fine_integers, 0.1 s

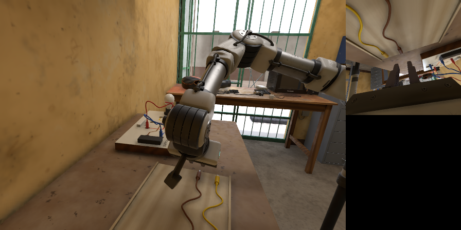R 666 183 86, -1 -70 -71, 100 -7 6, 22. Base. Camera 610 628 360, 27 -91 -31, -96 -29 3
66595,18263,8608,18338,16741,-6946,2194,0,0,0

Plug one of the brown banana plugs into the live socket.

66245,19305,7772,17605,17046,-7428,2194,-7,0,-1
